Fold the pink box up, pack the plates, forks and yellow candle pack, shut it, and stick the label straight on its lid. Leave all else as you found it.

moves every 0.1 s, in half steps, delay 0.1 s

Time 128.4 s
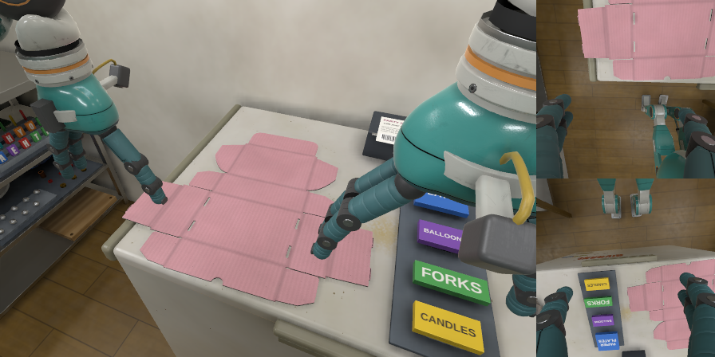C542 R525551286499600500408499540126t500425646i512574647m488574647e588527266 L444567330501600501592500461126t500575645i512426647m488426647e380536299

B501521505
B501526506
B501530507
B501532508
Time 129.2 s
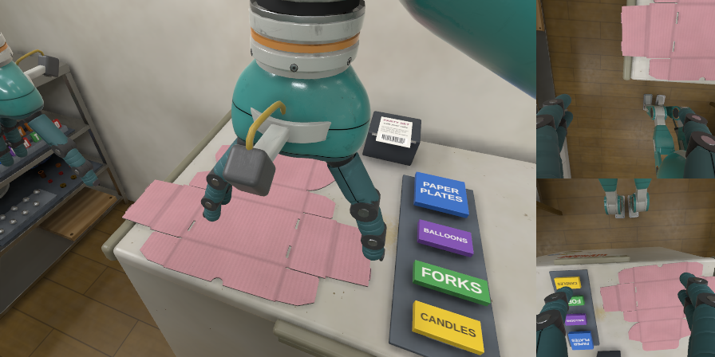C542 R498551298499600500407500536126t500425646i512574647m488574647e562527281 L415567339501600501593499464126t500575645i512426647m488426647e353536305

L500500500 B501534508
B501531507
B501526506
B501521505
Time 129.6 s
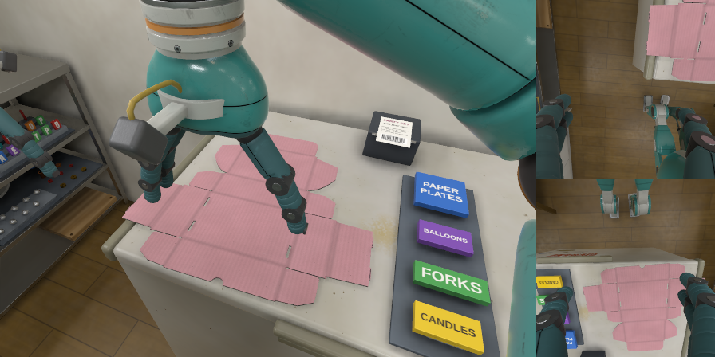C542 R485551304500600500406500534126t500425646i512574647m488574647e551527287 L401567343501600500594499466126t500575645i512426647m488426647e341535307

B500516504
B500511503
hold
hold
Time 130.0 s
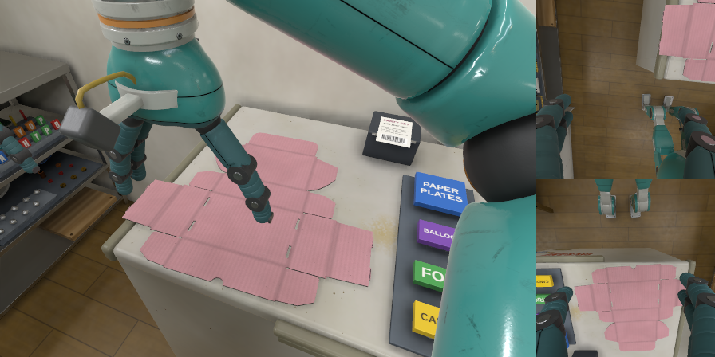C542 R478551306500600500406500533126t500425646i512574647m488574647e543527291 L394567345501600501595499467126t500575645i512426647m488426647e333535309

hold
hold
hold
R521520521502500506500t500502500i500498500m500498500e535508483 L521514517498500494500t500497500i500503500m500503500
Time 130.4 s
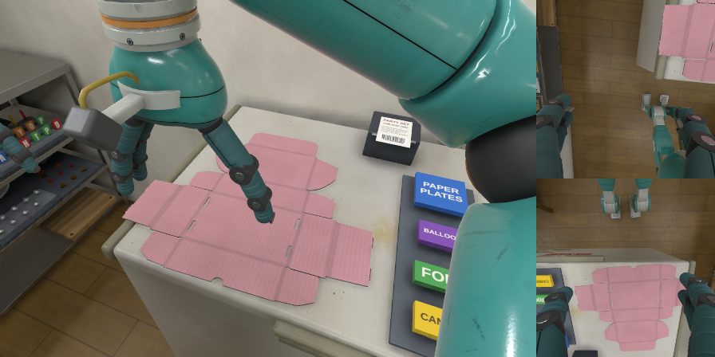C542 R478551306499600500406500533126t500425646i512574647m488574647e543527291 L394567344501600501595499467126t500575645i512426647m488426647e333535309

R544540542505500514500t500511500i500489500m500489500e565512464 L545528534496500488500t500489500i500511500m500511500
R556548552505500516500t500512500i500488500m500488500e574512455 L556534542495500486500t500488500i500512500m500512500
R554546550505500516500t500510499i500489499m500489499e568510452 L556534542495500486500t500490500i500511500m500511500
R550546548505500516500t500507499i500490499m500490499e558522460 L553534540495500486500t500493500i500511500m500511500
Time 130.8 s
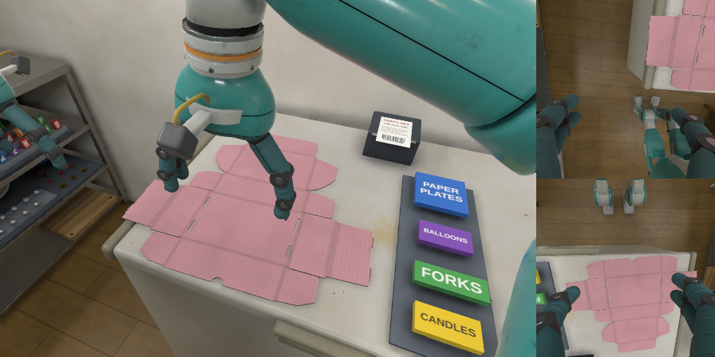C542 R488561316489599503406488533107t500437646i512561647m488561647e557529283 L405574352510599497594489467107t500563646i512439647m488439647e339543318

R552548550507500518500t500506500i500489500m500489500 L553534540495500484500t500494500i500511500m500511500
R552550550505500518500t500506500i500488500m500488500 L555534540497500484500t500494500i500511500m500511500
R552546550505500516500t500506500i500487500m500487500 L555532540497498486500t500494500i500511500m500511500
R552546550507500516500t500508500i500488500m500488500 L555534540497498486500t500493500i500511500m500511500
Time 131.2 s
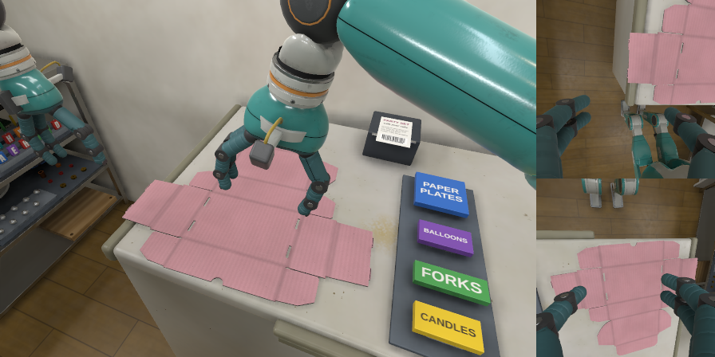C542 R498570325477597507408476532089t500444646i512549647m488549647e564536277 L416580360520598494592479468089t500556646i512450647m488450647e344549324

R552546550507500516500t500508500i500488500m500488500 L553534540497500486500t500492500i500511500m500511500
R552546550505500516500t500509500i500488500m500488500 L553532538495500486500t500491500i500512500m500512500
R552548550505500516500t500509500i500488500m500488500 L555532540495500486500t500491500i500512500m500512500
R550548550507500516500t500509500i500495500m500495500 L555534540497500484500t500491500i500510500m500510500
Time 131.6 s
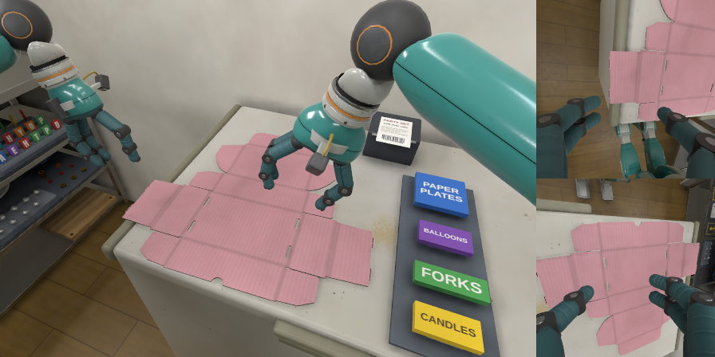C542 R510581338464593511412463530061t500455646i512533647m488533647e571548272 L429588369531594489589467470063t500545646i512466647m488465647e355558331

R550548548507500516500t500509500i500495500m500495500 L555534540497500484500t500491500i500506500m500506500
R552546548505500516500t500512500 L553534540495498486500t500489500i500504500m500504500
R552548550505500516500t500501500i500499500m500499500 L555534540495498486500i500501500m500501500
R550548550507500516500t500508499i500492499m500492499 L555534540497500486500t500492498i500507498m500507498
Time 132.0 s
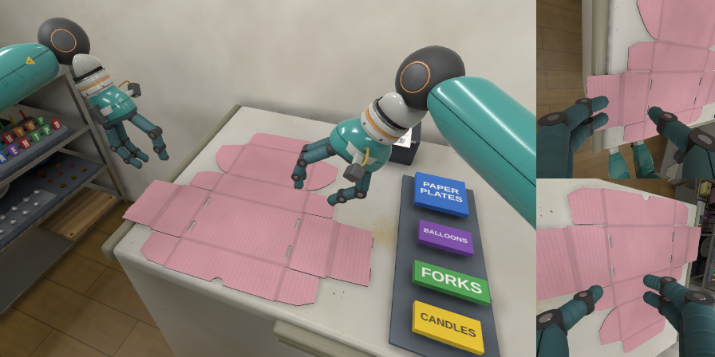C542 R522591348453587515418451528047t500466646i512529647m488529647e572557271 L441595377541590485585456472045t500534646i512472647m488472647e365565336

R550548548507500516500t500504500i500499500m500499500 L555534540497500484500t500496500i500501500m500501500
R550548550505500516500t500505500 L555532540497500484500t500493498i500505499m500505499
R546544548505500516500t500506499i500497499m500497499 L551532536497498486500t500499500i500497500m500497500
R529528529t500502500i500501500m500501500 L531520523498498492500i500498500m500498500
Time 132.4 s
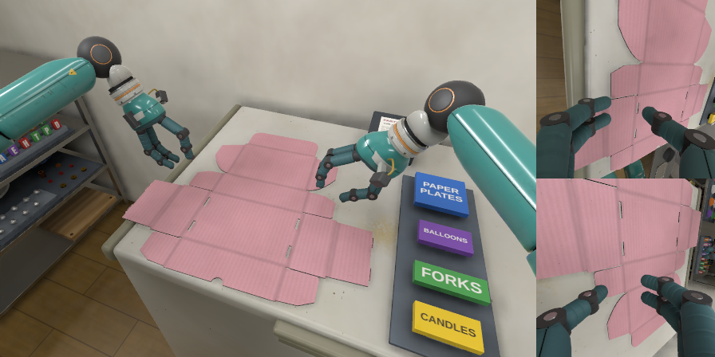C542 R531600357444581518424441526040t500470645i512527646m488527646e570563273 L452601385550585483581447473035t500528645i512475646m488475646e374568338

R512510510502500502500
L500498500
L498500498500500500500
R498504500 L500504500
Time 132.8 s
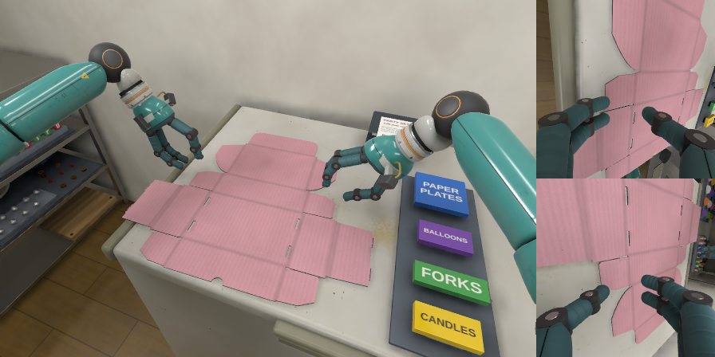C542 R533603360442579519425439525039t500471645i512527646m488527646e568565275 L454603387552584483580446474039t500529645i512473646m488473646e379570339

R498526500 L502522502
R496548502 L504540502
R494550502 L504542502
R496536502 L504534502
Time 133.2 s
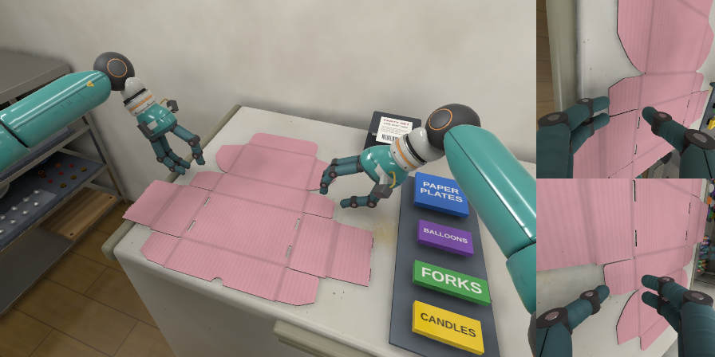C542 R533610360442579519425439525039t500471645i512527646m488527646e567569275 L455610387552584482580445474039t500529645i512473646m488473646e379573338

R498518500 L502518500
R500506500
hold
hold
Rt500499500
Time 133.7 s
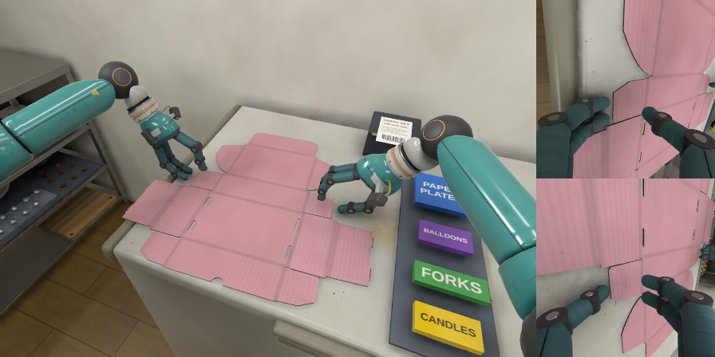C542 R533613360442579519425439525038t500472645i512527646m488527646e567570274 L455612387552584483580446474039t500529645i512473646m488473646e379574338

L500502500
R500502500
L500502500
R500504500 L502502500
R494504502t500498501 L506504498
R490504504 L510504498
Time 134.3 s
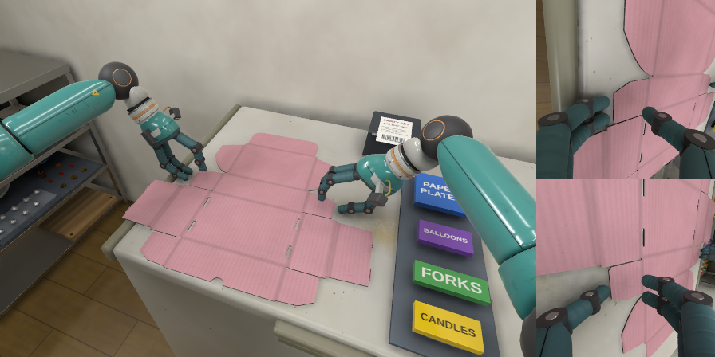C542 R533613360442579519425439525038t500472645i512527646m488527646e567570274 L455612387552584483580445474039t500529645i512473646m488473646e380574338

R486504505t500497501 L512504496
R488504506 L512504496i500499501
R488504504t500496501 L512504496i500498501m500499501
R488504504 L512504496m500498501
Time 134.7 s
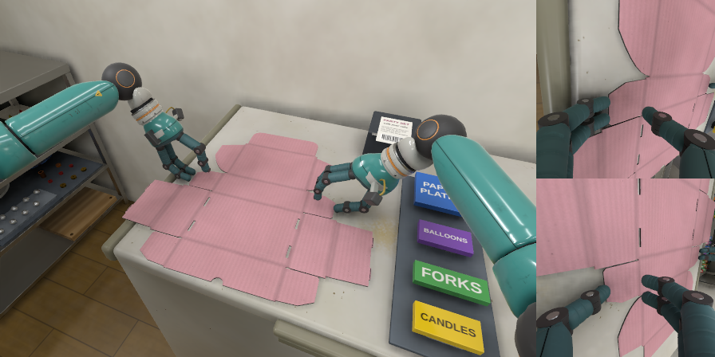C542 R530613361442579519425439525038t500473645i512527646m488527646e566570275 L457613386552584483580446473038t500529645i512474646m488473646e381574338

R490504504t500496501 L510504496
hold
hold
hold
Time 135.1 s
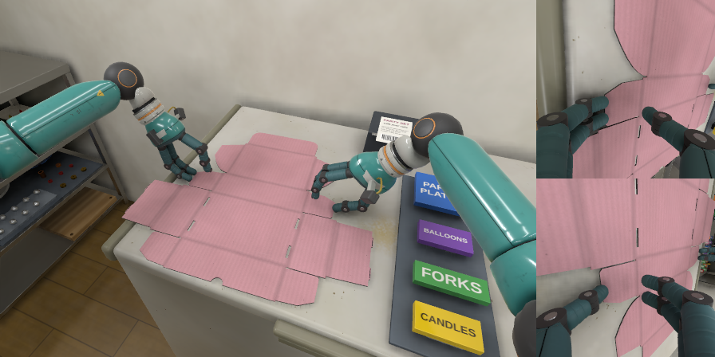C542 R529612361443580519425440525040t500470645i512527646m488527646e566570276 L458612386551584483580446473041t500529645i512471647m488471647e381574338

R490504506 L506504496
R488502508t500499501 L504502494
R488498508 L504496494m500501500
R490492504t500501501 L504490496i500502500m500502500
R490486504t500503500 L508482498
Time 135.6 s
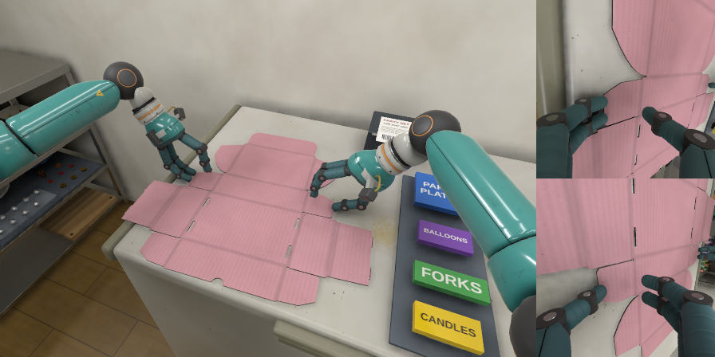C542 R529612362443580519424440526043t500467646i512527646m488527646e565570277 L458612386551584483580446473042t500529645i512470647m488470647e381574338

R490478504t500505500 L510474496i500504500m500503500
R486470503t500507499 L514468495m500504499
R480468505t500508499 L518468493i500506499m500506499
R474470507t500510498 L526468491i500507499
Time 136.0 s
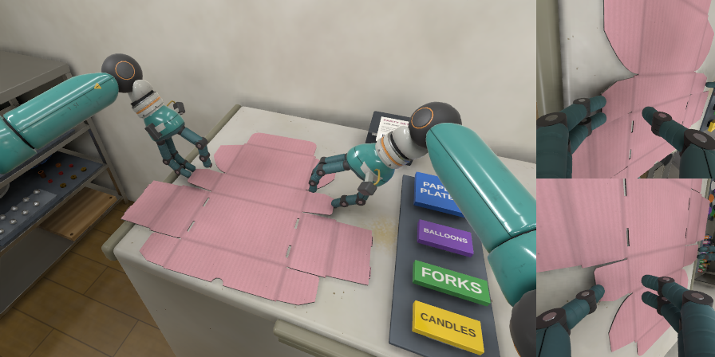C542 R528608362443580519424440526045t500465647i512527646m488527646e565568277 L459607385551584483580446474044t500529645i512468648m488468648e381572339

R468472509t500511498 L532470489i500508498m500508498
R462476513t500512498 L538478487i500509498
R455484514t500512498 L540484487i500508499m500507499
R453492514 L543492486i500505500m500504500
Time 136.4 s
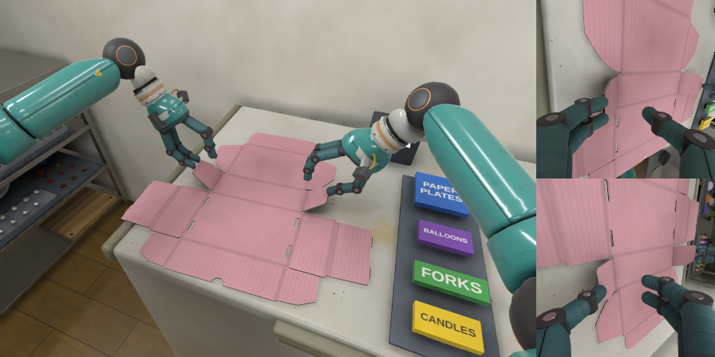C542 R524601364443580520424440526040t500470645i512527646m488527646e564565279 L464600384551585484580447474039t500529645i512473646m488473646e384568340

R455496514 L543496486m500500501
R457498514t500496501 L545500486i500498501m500497501
R459500515t500494502 L543504486i500496502m500495502
R457508514t500493502 L543512486i500495502m500494502
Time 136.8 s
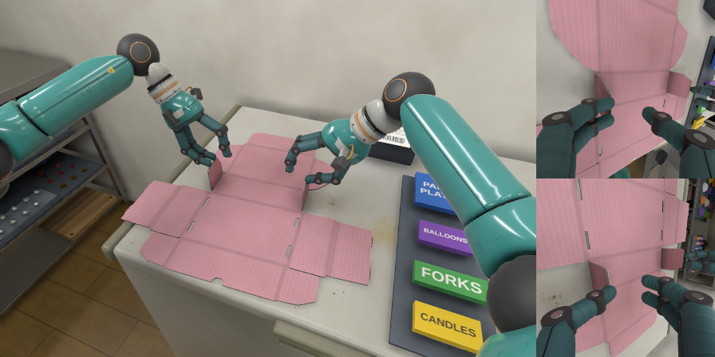C542 R515599367442579519425439525030t500480643i512527646m488527646e560565283 L472598381551584483580446473033t500529645i512479645m488479645e389568341

R460518513t500493502e483504513 L540520487i500494502m500493501
R466530511t500492502 L536532489i500494502m500493502
R476538509t500491502 L526540491i500493502m500492502
R484542507t500491502 L518542495i500494501m500497500
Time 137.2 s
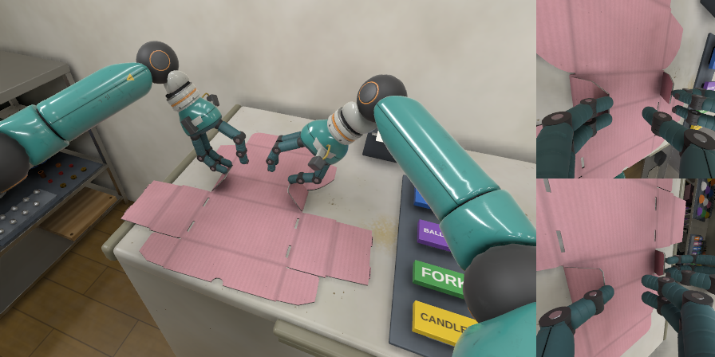C542 R506602369442579519425439525036t500475645i512527646m488527646e555567286 L481602378551584483580446473038t500529645i512474647m488473647e395571341

R488538506t500494501 L514536497i500496500m500500499
R494530502 L508530498m500502499
R498522500 L504524498
R500520500 L500520500
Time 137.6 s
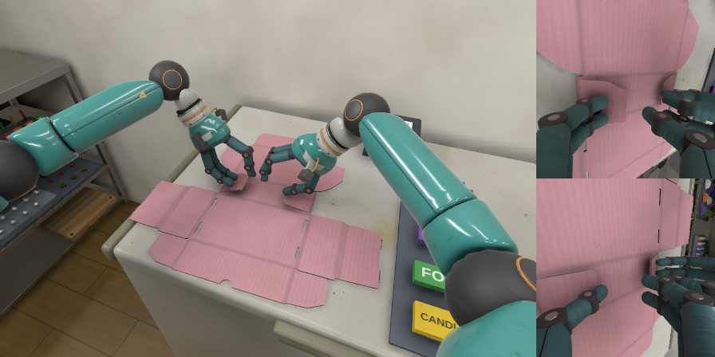C542 R503609370442579519425439525041t500469646i512527646m488527646e554570287 L484609377552584483580446473040t500529645i512472647m488472647e396574340

R500522500 L500518500
Rt500496501
hold
Rt500493502 Lm500498501
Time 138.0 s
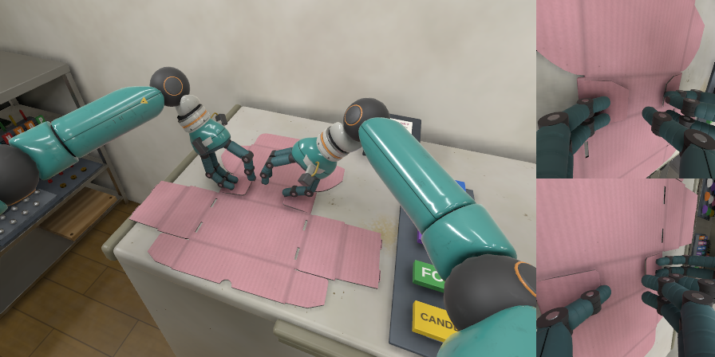C542 R504611370442579520425439525036t500474644i512527646m488527646e554570287 L483611377551584483580446473038t500529645i512474646m488474646e396574340

Rt500492502 L502510500
R496510502t500491502 L502508500i500494502
R498482502 L500492502m500497501
R500448500t500490502 L496474504
R508426498 L490460506i500495501
R518424495t500499500e512458496 L484454505m500501500
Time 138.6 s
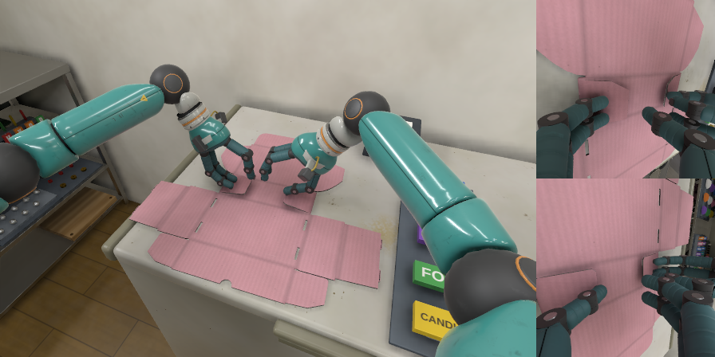C542 R504606371442579519425439525043t500467646i512527646m488527646e554568287 L483609378551584483580446473041t500529645i512470647m488472647e396573340

R545446486t500505499e525470485 L470460511i500499500m500501500
R575466475t500506499e541482467 L455466514i500503499
R585484463e550494456 L446474510i500504499
R580492455e550498454 L442478498
